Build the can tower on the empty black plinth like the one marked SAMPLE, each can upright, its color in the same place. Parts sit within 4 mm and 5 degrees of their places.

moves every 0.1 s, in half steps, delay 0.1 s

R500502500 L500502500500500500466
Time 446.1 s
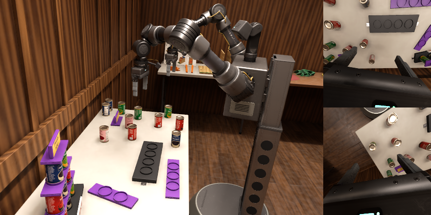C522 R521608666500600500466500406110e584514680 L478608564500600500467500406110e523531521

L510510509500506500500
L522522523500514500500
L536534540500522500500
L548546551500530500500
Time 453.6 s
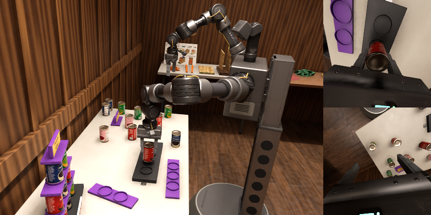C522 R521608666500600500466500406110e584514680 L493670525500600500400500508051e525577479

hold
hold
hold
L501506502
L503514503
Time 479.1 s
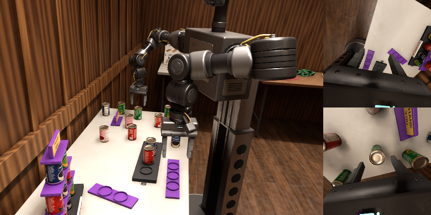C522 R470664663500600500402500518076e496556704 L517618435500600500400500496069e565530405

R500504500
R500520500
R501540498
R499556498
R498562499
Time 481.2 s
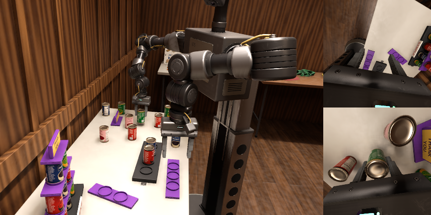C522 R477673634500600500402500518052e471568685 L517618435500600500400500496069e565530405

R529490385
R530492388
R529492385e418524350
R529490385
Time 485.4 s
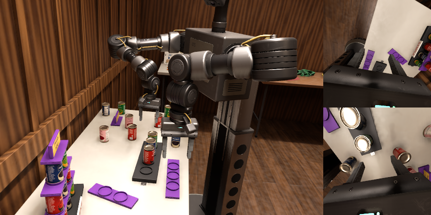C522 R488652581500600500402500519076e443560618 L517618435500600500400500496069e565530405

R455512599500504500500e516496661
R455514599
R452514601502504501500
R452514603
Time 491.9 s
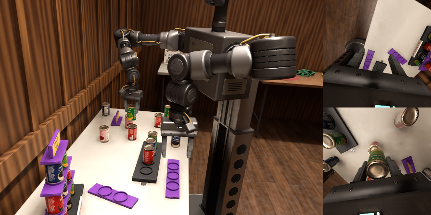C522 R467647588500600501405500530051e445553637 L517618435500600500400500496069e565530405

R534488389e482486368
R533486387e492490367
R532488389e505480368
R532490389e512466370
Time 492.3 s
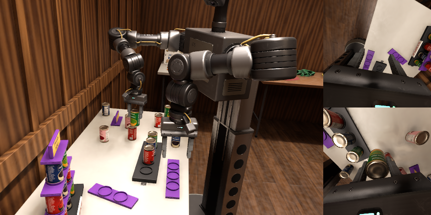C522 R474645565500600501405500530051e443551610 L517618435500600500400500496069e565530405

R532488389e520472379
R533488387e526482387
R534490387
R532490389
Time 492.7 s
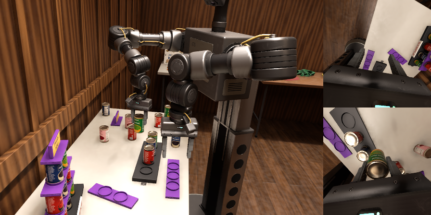C522 R481643542500600501405500530051e449547585 L517618435500600500400500496069e565530405

R532490389
R532498389
R533512391
R531538399
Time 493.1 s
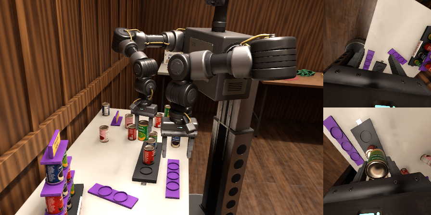C522 R488642519500600501405500530051e459548566 L517618435500600500400500496069e565530405

R524562415
R514588446
R505602476
R499598496
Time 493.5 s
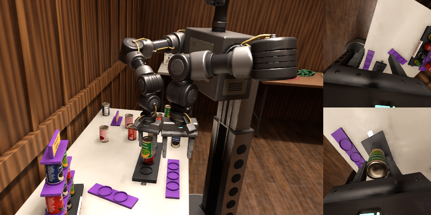C522 R492658507500600501405500530051e468560554 L517618435500600500400500496069e565530405

R498580501e509566505
R497548503e504552509
R499524504e499534510
hold
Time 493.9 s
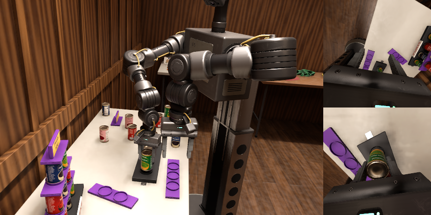C522 R491669507500600500405500530051e470571555 L517618435500600500400500496069e565530405

hold
R500500500
hold
hold
R500508500
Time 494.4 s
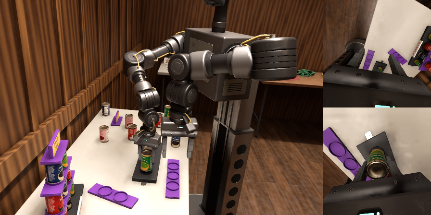C522 R491669507500600500405500530051e470572555 L517618435500600500400500496069e565530405

R500514500
R500520500
R500522500
R499516502
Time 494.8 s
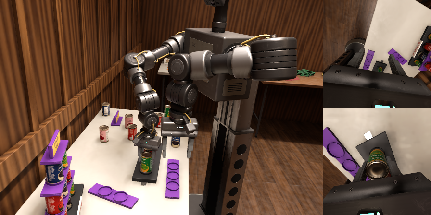C522 R491673507500600501405500530051e471574555 L517618435500600500400500496069e565530405

hold
R499502502
R500502500
hold
R500504500500500500518 L501510511500500500513
L502526528
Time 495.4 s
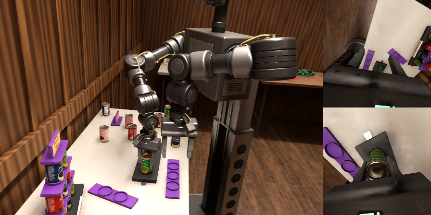C522 R491674507500600501405500530051e471575555 L517618435500600500400500496069e565530405

L505544549500502500500
L506558566500504500500
R500484500 L509568577500504500500
R499452502 L509574584500504500500
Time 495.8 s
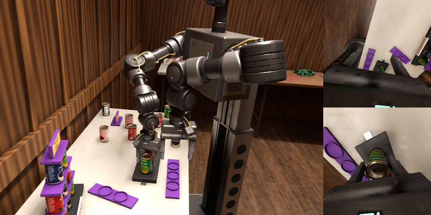C522 R491674507500600501405500530069e471574555 L518627446500600500400500498082e554535407

R495424511 L509574586500504500500e406538529
R488412526 L509574584502504501500e405546539
R477420552500500500506 L509574584502504501500
R465442577 L509574586500504500500
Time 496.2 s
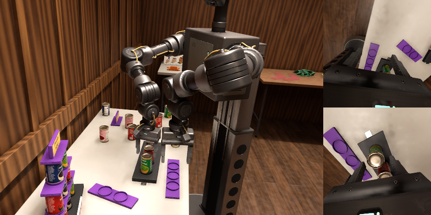C522 R490658510500600500405500530069e463563561 L519642463500600500400500500082e534545415

R456468594e442450579 L507572585500504500500
R454488603e447458583 L507574585
R453500605e453474591 L509574584500504500500
R454508603e455490597 L510572582
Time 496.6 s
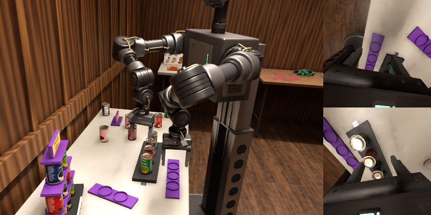C522 R481652529499600500405499530075e452555578 L521657480500600500400500502082e516560429

R454512603 L512574582502504501500
R453514605 L510574582502504501500
R452506601e474506613 L505558570
R456512604e480508615 L507550556
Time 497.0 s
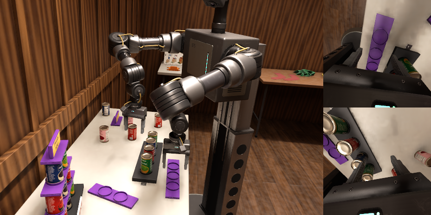C522 R471653550500600500405500530075e445556600 L522672497500600500400500505082e506577446

R456512604 L504534537499502502500
R454512603
R450508600
R454510601 L501502498
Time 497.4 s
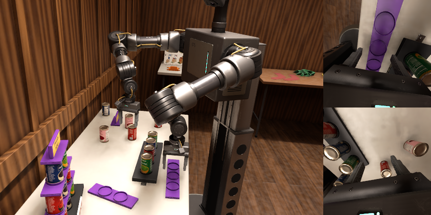C522 R461655571500600500405500530075e443556623 L523677503500600500400500506082e504581451

R454512603
R453510605e521492608
R453510605e525486601
R454510601
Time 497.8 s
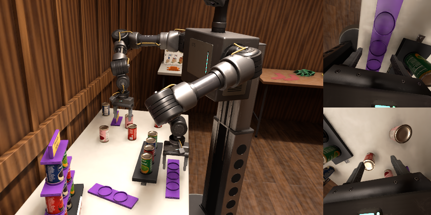C522 R451657592500600500405500530075e447555645 L523677503500600500400500506082e505581451

R454510601
R452510601
R454510603
R454510603
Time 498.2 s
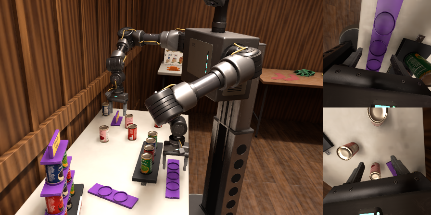C522 R441659612500600500405500530075e454554663 L523677503500600500400500506082e505581451

R454510603
R452510603
R452510601
R452510601e532512540
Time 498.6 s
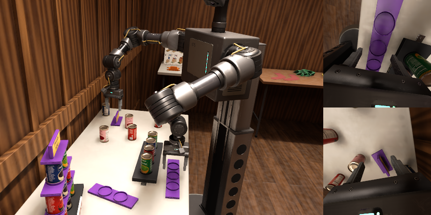C522 R431660633500600500405500530075e461554674 L523677503500600500400500506082e505581451

R454510603
R456512604
R454510601
R455510597
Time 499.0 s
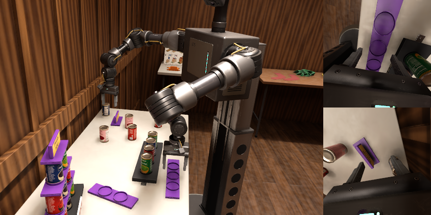C522 R422662654500600500405500530075e465557679 L523677503500600500400500506082e505581451

R461508586
R468508568
R479506546
hold
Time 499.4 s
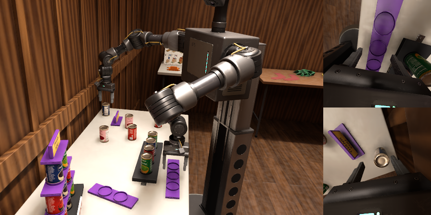C522 R414663671500600500405500530075e464559678 L523677503500600500400500506082e505581451

hold
R501500498
hold
L500506500
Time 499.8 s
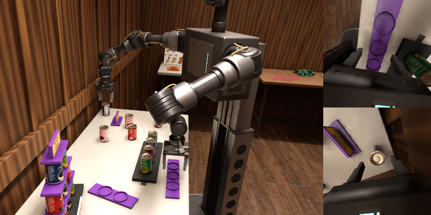C522 R413663672500600500405500530075e464559678 L523677503500600500400500506082e505581451

L498526499
L497548497e532548484
L499556496500502500500e537554481
L501548496500504500460
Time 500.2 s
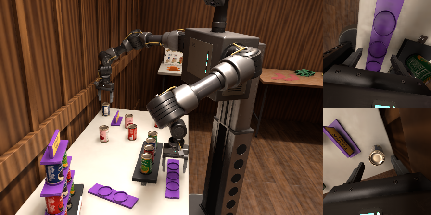C522 R413664672500600500405500530075e464559678 L522683503500600500400500506082e509589449

L500530500500502500460
L499514502500498500460
L499504502500496500500
L500502500500498500460
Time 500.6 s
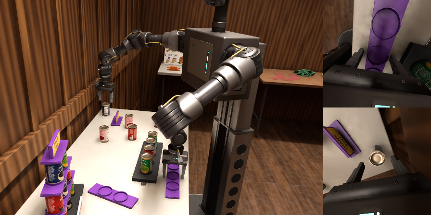C522 R413663672500600500405500530075e464559678 L523688503500600500400500507060e511592449

L500502500500500500490
L500498500500500500490
L500480500500500500490
L498456501
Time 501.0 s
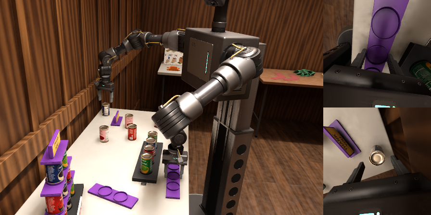C522 R413663672500600500405500530075e464559678 L523688503500600500400500506059e510591449

L493430509
L484416518
L472412532500502500500
L463418543e448422552
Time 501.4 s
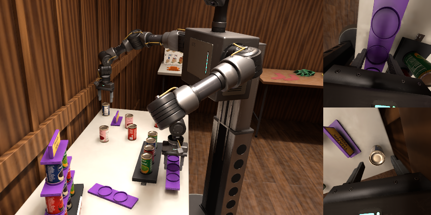C522 R413663672500600500405500530075e464559678 L520673505500600500400500507059e503579453

L454428553e449420560
L446438559500502500500e451408569
L441454566e460420574
L436468571500502500500e471450571
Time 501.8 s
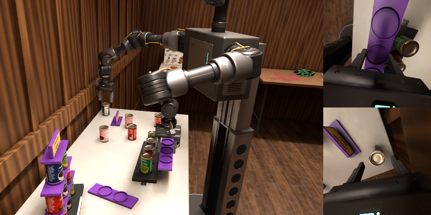C522 R413663672500600500405500530075e464559678 L510659516500600500400500508059e493562466

L435486575e480480569
L438502572e485496560
L448516558502502501500e490504549
L466524538e496516536
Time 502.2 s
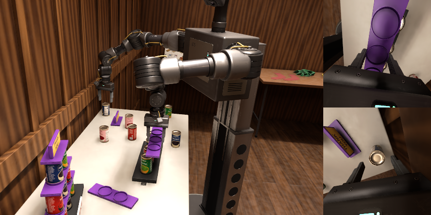C522 R413663672500600500405500530075e464559678 L497656531500600500400500509059e489560479

L482520518
L494514505
hold
L502504499
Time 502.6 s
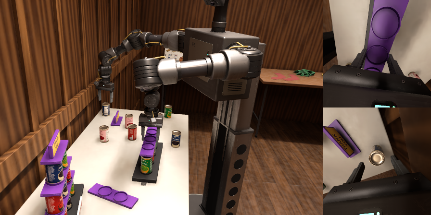C522 R413663672500600500405500530075e464559678 L494660535500600500400500510059e489563481

hold
hold
R501522498 L500510500
R501542498 L500518500498500499500
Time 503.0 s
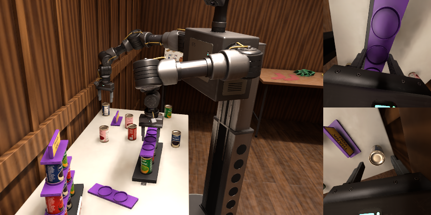C522 R413665672500600500405500530075e464559678 L494660535500600500400500509059e489563481

R501558498 L500522500
R500560500 L500522500
R502552501500498500500
R502538501500496500460
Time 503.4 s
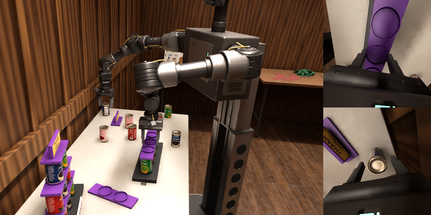C522 R413676672500600500405500530075e462567673 L494664535500600499400500509059e490566482

R501520498500498500460 L501504498
R500510500500502500460
R498504499499502502460
R500502500500502500460
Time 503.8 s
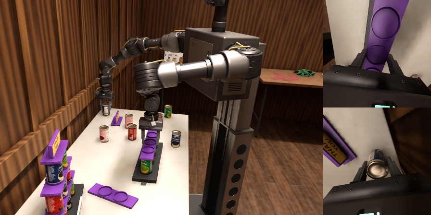C522 R413678672500600500405500530051e461569672 L494664535500600499400500510059e490566482

R500502500500500500490
R500502500500500500490 L500504500
R500502500500500500490
hold
hold
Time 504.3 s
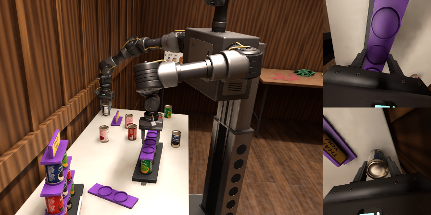C522 R413678672500600500405500530051e461569672 L494664535500600499400500510059e490566482

hold
hold
R505482489 L500504500500500500517
R513462475
R526446453
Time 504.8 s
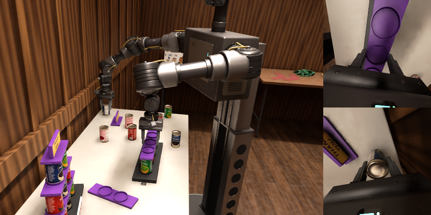C522 R415675670500600500405500530051e462566674 L494664535500600499400500510062e490566482

R538440434 L501500498
R543436423 L497478489
R546436420500500500500 L491456474
R547438418e507466512 L476456445
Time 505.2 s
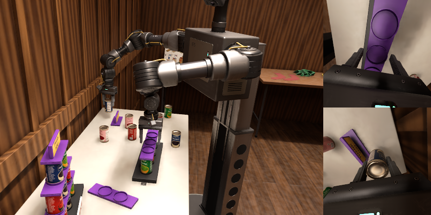C522 R423662656500600500405500530051e466558681 L493660532500600499400500510076e490562479

R547442416e498468501 L465472419
R548448414e491472493 L457488402
R549452408 L456494400
R551460409 L456498400
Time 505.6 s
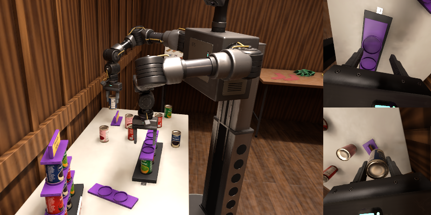C522 R433651638500600500405499530051e465552680 L485655515500600500400500510076e493556463

R552464407 L457498402
R554472407 L457500402e532478432
R554478405 L457500402
R555484403500500500500 L458500400
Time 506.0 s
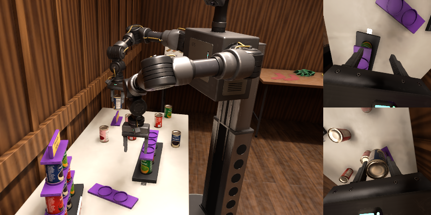C522 R444645620499600500405499530051e459550672 L477655494500600500400501510076e500553449

R555490403e454492422 L457500402
R553496401e451494409 L457500402
R555500403e454498406 L455500402
R555502403e459504397 L459500405
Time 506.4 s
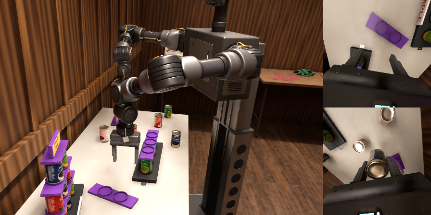C522 R455643600499600501405499530051e450549654 L468654474501600500400501510076e505551441

R555502403e463504390 L463502412
R555500401e468492379 L467500428
R555500401e475480368 L474500445
R554502405e488484368 L488502469
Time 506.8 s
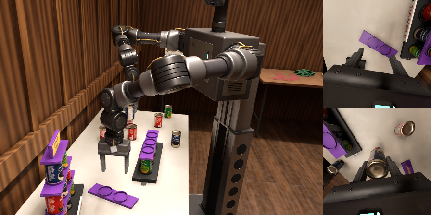C522 R466643580499600501405499530051e443549629 L461654459501600500400501510076e507551438

R555500403e495492372
R558504406
R555498403 L498496501499500502500
R557504404
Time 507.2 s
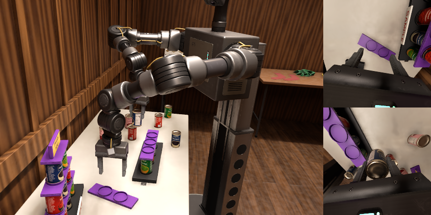C522 R478644561499600501405499530051e444549603 L461654458500600500400500510076e508551438

R555502401e527496383
R553502401e539478380
R551504409e544480390
R541510429e535496421
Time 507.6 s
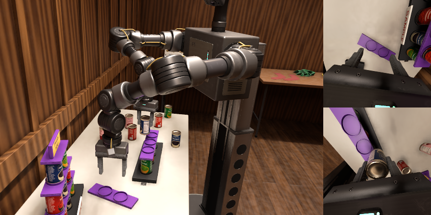C522 R489644541499600501405499530051e452547579 L461654458500600500400500510076e508551437

R529516450
R513516477
R504512493
hold
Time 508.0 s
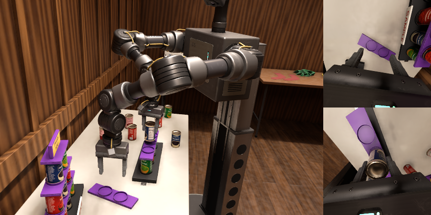C522 R493647534500600501405499530051e455549571 L461654458500600500400500510076e508551437

hold
hold
hold
R502510501
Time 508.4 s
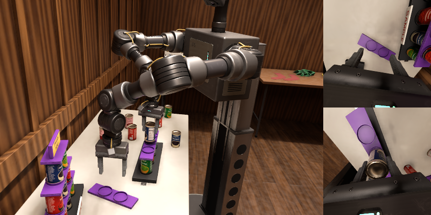C522 R493647534500600500405499530051e455549571 L461654458500600500400500510076e508551437

R504518501
R504522501
R502522499
R502516499
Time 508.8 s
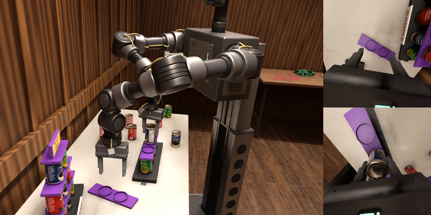C522 R494651534500600501405499530051e456553571 L461654458500600500400500510076e508551437

hold
hold
R499504502500500500518
hold
hold
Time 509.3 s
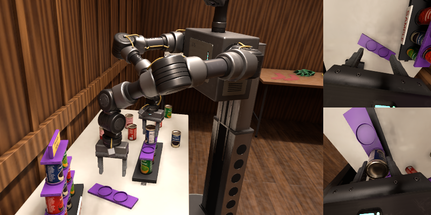C522 R494651534500600500405500530055e456553571 L461654458500600500400500510076e508551437

hold
R502498501
R502472501
R499444502
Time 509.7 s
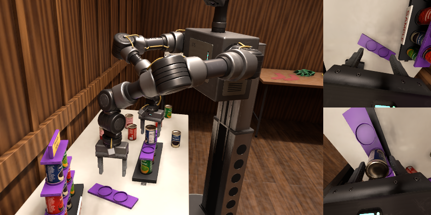C522 R494651534500600500405499530069e456552571 L461654458500600500400500510076e508551437

R492424514
R484422535500500500507
R472450563
R462486583
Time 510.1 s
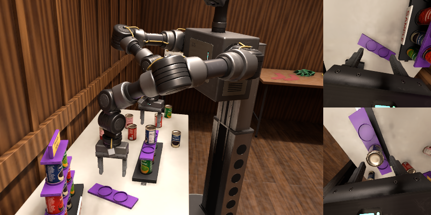C522 R492636539499600500405499530074e452540579 L461654457500600500400500510076e508551437

R457516592e466502590
R457532592
R460540588
R462544589
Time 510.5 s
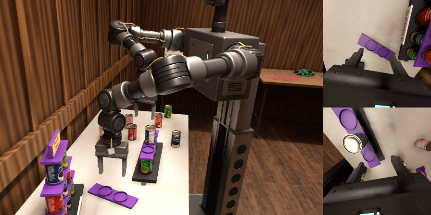C522 R483639557500600500405500530076e445543598 L461654458500600500400500510076e508551437

R460546588
R460548588
R461550586e497532605
R464552583
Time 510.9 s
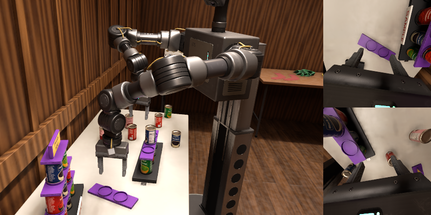C522 R475648575500600500405500530076e443551620 L461654458500600500400500510076e508551437

R466556576
R471560566
R478554548
R488544528
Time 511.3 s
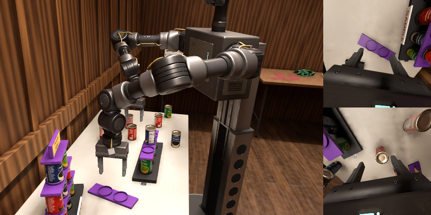C522 R468659589500600500405500530076e445559637 L461654458500600500400500510076e508551437

R493528510
hold
hold
R502500499
